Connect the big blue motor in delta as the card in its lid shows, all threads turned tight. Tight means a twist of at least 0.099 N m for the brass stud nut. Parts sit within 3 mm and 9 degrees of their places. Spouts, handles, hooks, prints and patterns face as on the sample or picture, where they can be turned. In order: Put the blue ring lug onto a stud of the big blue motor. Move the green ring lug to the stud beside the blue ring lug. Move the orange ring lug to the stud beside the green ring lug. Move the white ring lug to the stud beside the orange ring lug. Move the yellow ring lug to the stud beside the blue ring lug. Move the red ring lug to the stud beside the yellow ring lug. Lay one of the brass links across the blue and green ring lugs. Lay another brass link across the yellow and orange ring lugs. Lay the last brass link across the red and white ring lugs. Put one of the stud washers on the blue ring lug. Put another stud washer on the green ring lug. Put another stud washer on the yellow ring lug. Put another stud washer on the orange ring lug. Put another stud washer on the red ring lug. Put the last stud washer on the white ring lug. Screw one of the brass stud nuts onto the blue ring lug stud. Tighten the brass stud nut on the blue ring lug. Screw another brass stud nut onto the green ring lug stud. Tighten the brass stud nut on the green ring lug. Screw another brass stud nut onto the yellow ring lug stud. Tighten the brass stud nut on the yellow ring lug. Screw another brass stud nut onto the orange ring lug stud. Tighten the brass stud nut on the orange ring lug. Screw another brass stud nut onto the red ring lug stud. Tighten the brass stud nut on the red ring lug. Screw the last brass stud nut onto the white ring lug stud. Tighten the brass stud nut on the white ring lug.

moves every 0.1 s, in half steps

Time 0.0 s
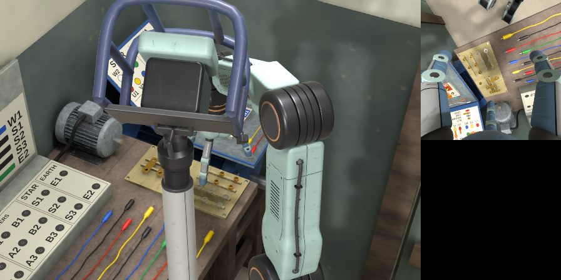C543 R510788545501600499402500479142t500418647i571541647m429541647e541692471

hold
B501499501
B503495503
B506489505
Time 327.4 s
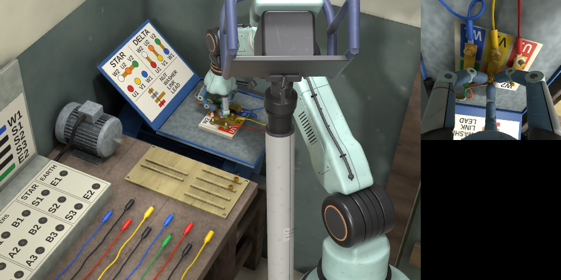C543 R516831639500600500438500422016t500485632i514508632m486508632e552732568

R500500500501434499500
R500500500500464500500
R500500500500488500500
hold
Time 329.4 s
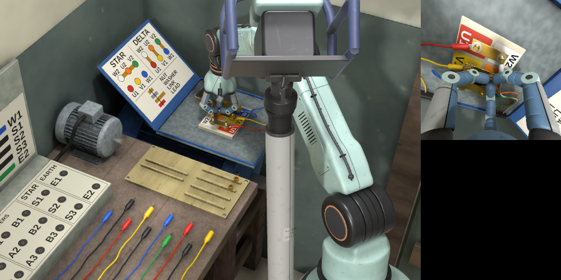C543 R515831639500600500421500561007t500489632i509506633m489506633e551732568

R501500501499610501500
R503500500500608500500
R501500499500608500500
R501500499499608501500
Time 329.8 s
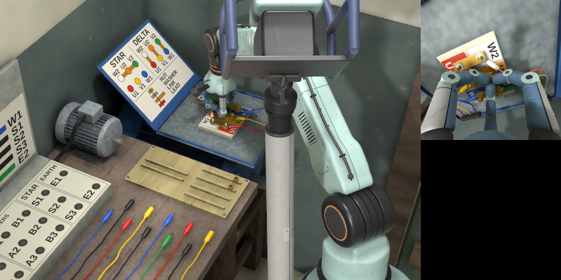C543 R515831639501600500491500600007t500489632i509506633m489506633e551732568

R501500499500608503500
R501500499500610500500
R501500499500610500500
R501500499499610501500
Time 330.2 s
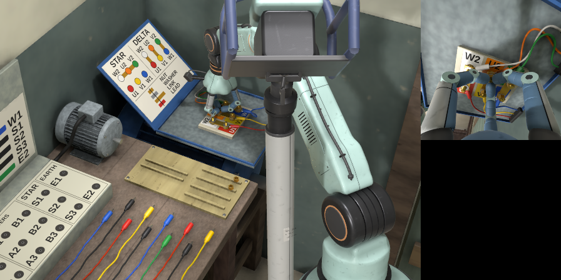C543 R515831639500600500568500574007t500489632i509506633m489506633e551732569

R501500499499606501500
R501500499500590500500
R500500497500568500500i480486480m522489480
R500500497500538500500
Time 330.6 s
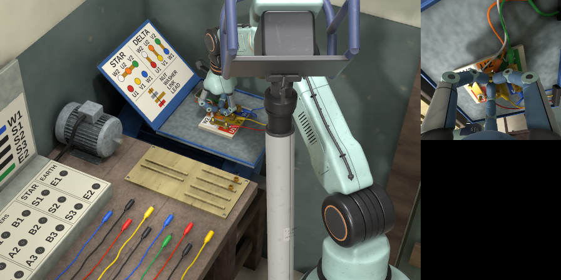C543 R515831639500600500599500516008t500488633i511506633m490507633e552732569

R501502499500514500500
hold
hold
R500502500500528500500
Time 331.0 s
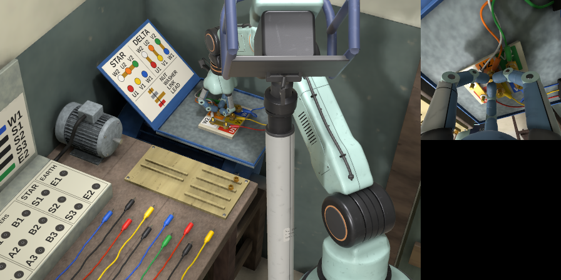C543 R516831639500600500600500510008t500488633i511505633m491507633e552732568

R500502500500550500500
R500502500500536500500
Rt500517485i476489478m520486479
hold
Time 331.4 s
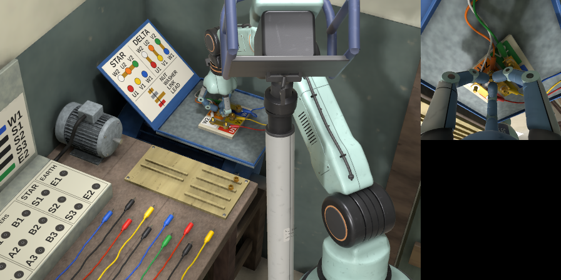C543 R515831639500600500599500486009t500488633i513504633m491509633e552732568

hold
Rt500509494i486494491m511491491
Rt500500501i499500500m501500500
Rt500498500i502501500m498501500
Rt500495500i504502500m496502500
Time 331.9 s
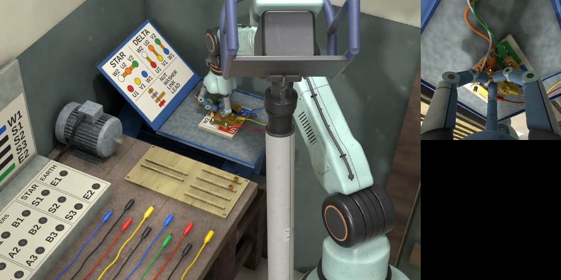C543 R516831639500600500599500486010t500487634i513504634m491509633e552732568

Rt500493500i505504500m494503500
Rt500495499i503503499m495501499
Rt500498499i501503499m497499499
hold
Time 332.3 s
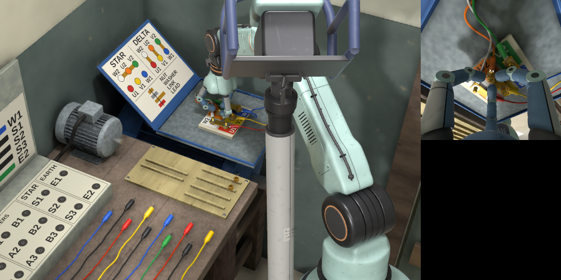C543 R516832639500600500599500486021t500481633i517508633m486510632e552732568

R500500500500496500500t500501500i499501500m499499500
R500500500500490500500
R500500500500474500500
R500498500500454500500
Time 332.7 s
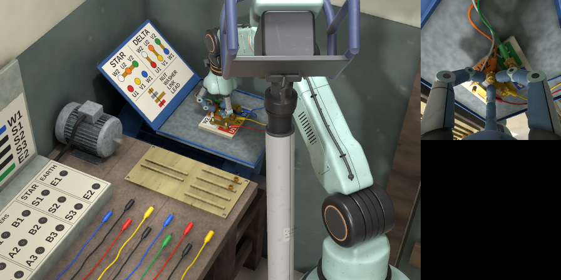C543 R516832639500600500600500496020t500482633i516509633m485509632e552732568

R500498500500432500500
R500500500500410500500
R500498500500398500500
R500498500501396499500
